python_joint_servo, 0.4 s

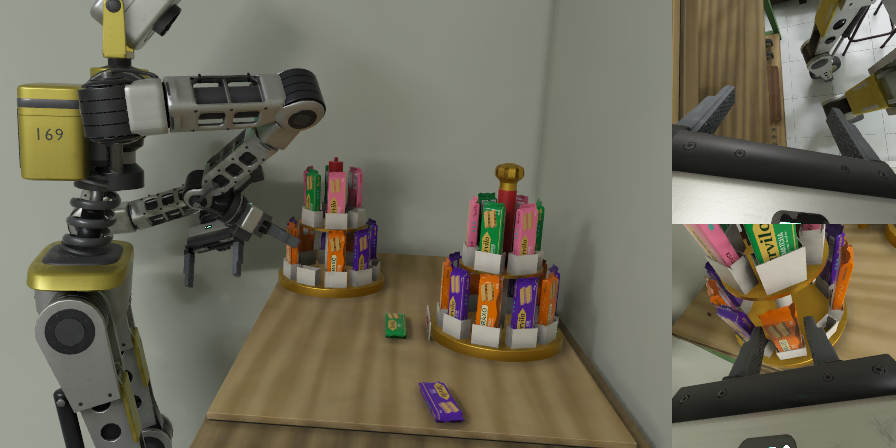R joints 97 -6 -132 128 -157 96 140, 361 23 962, 85 19 -50, 21 -98 0, 46. L joints -25 7 1 134 48 -104 71, 212 113 858, -5 -62 -78, -82 47 -32, 110. Torso joints 470. Base. Camera 180 -1387 1292, 19 96 -20, 98 -19 4
right.servo_j([1.698, -0.109, -2.304, 2.234, -2.748, 1.683, 2.451])
right.gripper.move(0.046)
left.servo_j([-0.438, 0.129, 0.023, 2.336, 0.835, -1.822, 1.234])
left.gripper.move(0.110)
torso.move(0.470)
base.move(0.000, 0.000, 0.000)

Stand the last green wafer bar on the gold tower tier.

right.servo_j([1.794, -0.072, -2.219, 2.292, -2.644, 1.647, 2.390])
left.servo_j([-0.437, 0.129, 0.024, 2.340, 0.837, -1.826, 1.237])
torso.move(0.469)
